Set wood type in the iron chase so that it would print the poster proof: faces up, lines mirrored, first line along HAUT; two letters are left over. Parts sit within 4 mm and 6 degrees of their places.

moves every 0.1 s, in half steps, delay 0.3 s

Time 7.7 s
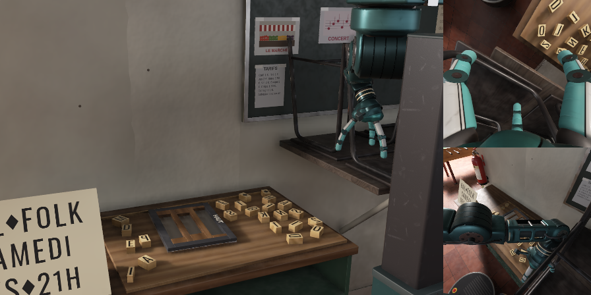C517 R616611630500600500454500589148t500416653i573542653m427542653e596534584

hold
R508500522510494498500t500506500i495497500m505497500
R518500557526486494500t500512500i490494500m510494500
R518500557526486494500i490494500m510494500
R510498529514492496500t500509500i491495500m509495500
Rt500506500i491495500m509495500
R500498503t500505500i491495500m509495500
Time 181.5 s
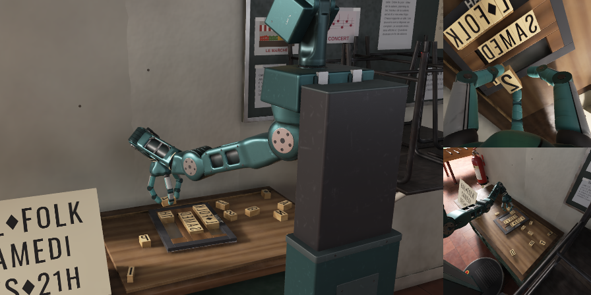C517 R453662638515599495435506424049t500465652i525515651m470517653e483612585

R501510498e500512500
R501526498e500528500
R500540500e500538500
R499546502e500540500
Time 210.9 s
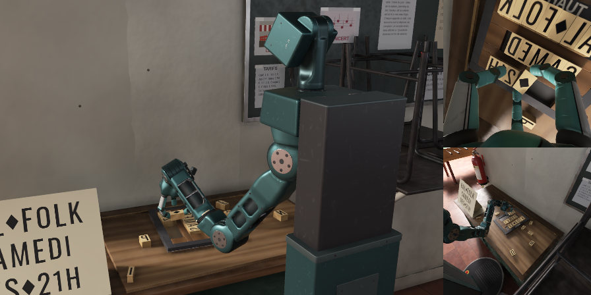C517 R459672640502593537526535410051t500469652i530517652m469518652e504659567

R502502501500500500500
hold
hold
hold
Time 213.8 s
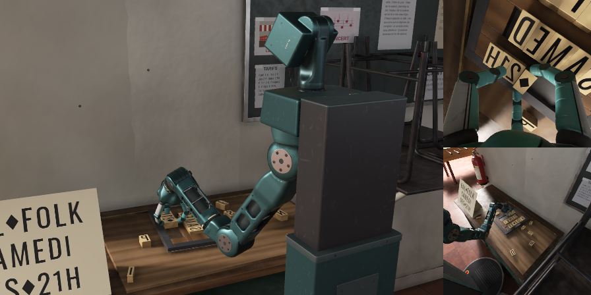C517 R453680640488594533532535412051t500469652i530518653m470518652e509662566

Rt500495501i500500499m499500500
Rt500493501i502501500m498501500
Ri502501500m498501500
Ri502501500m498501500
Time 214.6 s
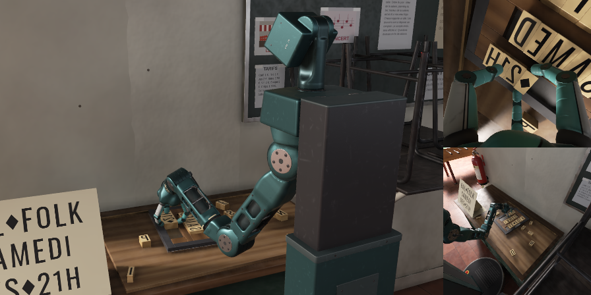C517 R453681641488594533532535412058t500462653i532518652m468518652e509662566

hold
R500498500
R500488500
R502478501
R510472506500506500500i500500499m500500499
R523476514497518500500t500497500i501501500m499501500
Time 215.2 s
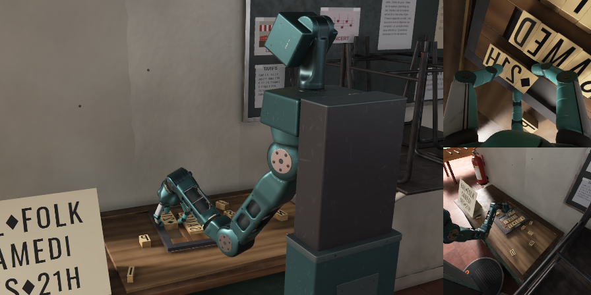C517 R453681641488594533532535412060t500462653i533519653m467519653e509662566

R544486526494534501500t500495500i503502500m497502500
R564496535493550499500i503502500m497502500
R583500544493564499500
R595502548494572498500
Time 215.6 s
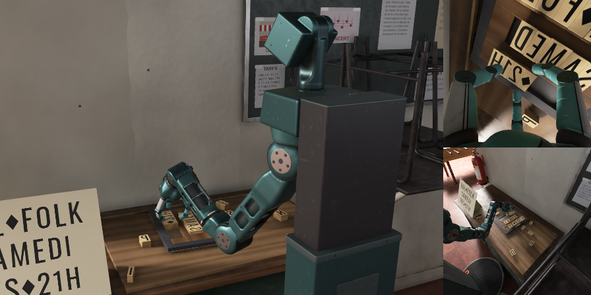C517 R455676642490594533527535410061t500462653i534520652m466520652e508661568

R599500546497572497500
R603498542500570497500
R606498539503570497500
R604498535505566497500
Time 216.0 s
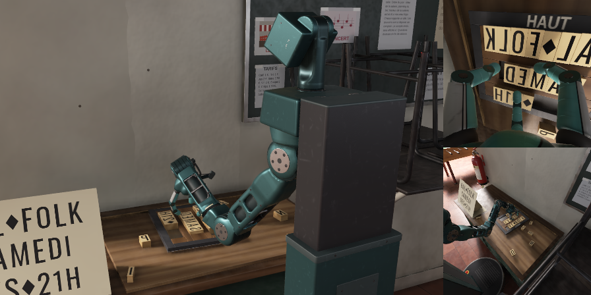C517 R473676651504596529485529406069t500457653i537521653m463521653e507657574

R595500530507556495500
R582500524505546494500
R558498517505532494500
R535500508504518495500
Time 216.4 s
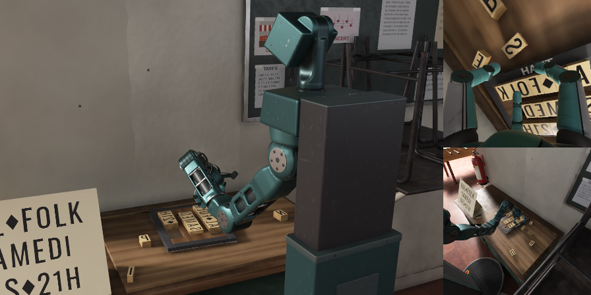C517 R496675660519595524440531426069t500457653i537521653m463521653e509652583

R516500503500508497500
hold
R500500500500500500500
hold
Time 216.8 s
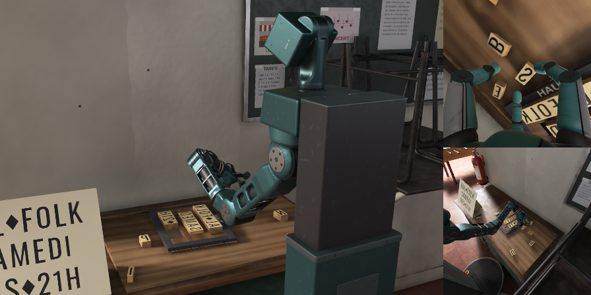C517 R510675664528593522425536445069t500457653i537521653m463521653e512649588

hold
hold
R497512503500502500500
R499524504500504500500
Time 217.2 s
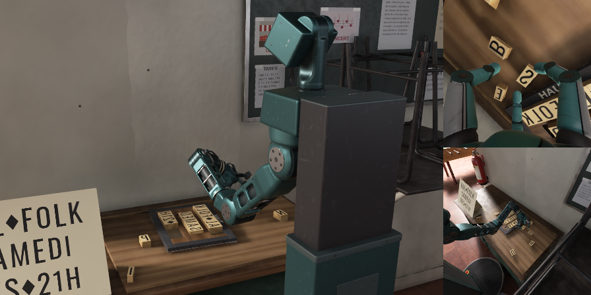C517 R510675664529593521424536446069t500457653i537521653m463521653e512649588

R499530504
R500530503500502500500
R500522500
R500514500t500503500i497499500m503499500
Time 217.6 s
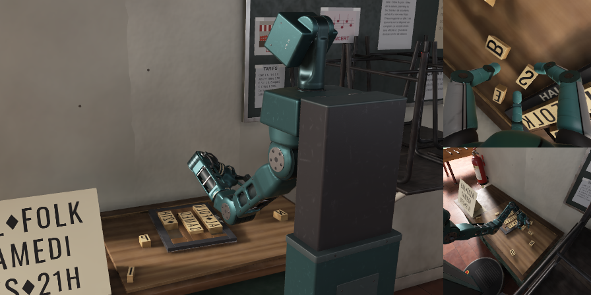C517 R510679664529593521423536447069t500457653i537521653m463521653e512649588

R500508500t500509500i493496500m507496500
R500504500t500506500i495497500m505497500
R500502500t500504499i495497499m505497499
Rt500502500i498499500m502499500
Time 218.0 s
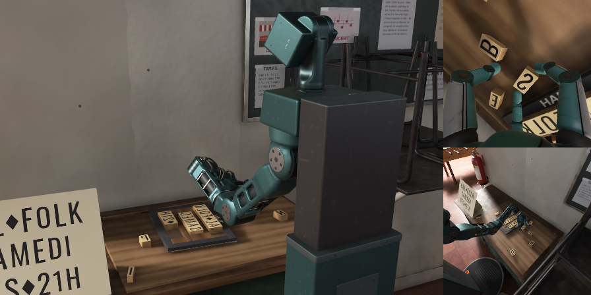C517 R510683665529593520423536448067t500459653i536521653m464521653e512649588

Rt500505500i496498500m504497500
Ri500500501m500500501
Rt500501500i498499500m502499500
R500498500t500501499i496497498m504497498
R500484500t500500499
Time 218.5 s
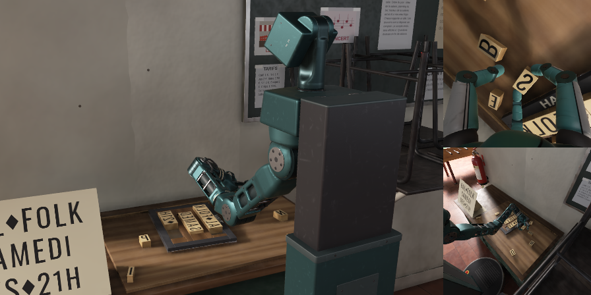C517 R510683665529593520423536447054t500466652i531518653m469518653e512649588

R498468499t500503499i494496498m506496498
R494454498498498499500
R487450494498492499500
R467464483497478500500
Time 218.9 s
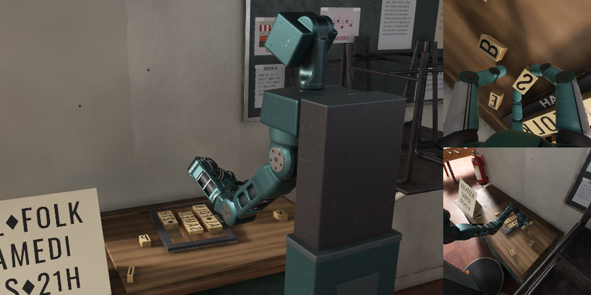C517 R510682665529593520423536447052t500469652i531518652m469518652e512649588

R448482469496466499500
R425494456497450497500
R411498447497438497500
R404500441495434496500
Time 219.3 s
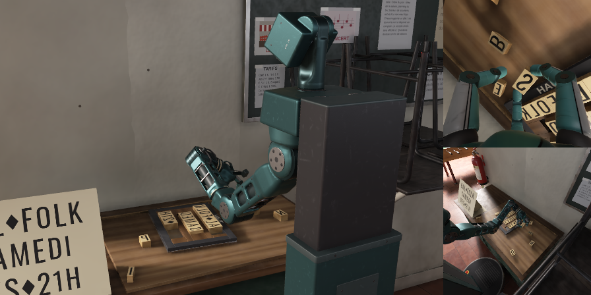C517 R508673664529593521425536444050t500471651i530517652m470518652e510649588

R402498442497432495500
R401498444498430496500
R404500443499432494500
R408500444499434494500
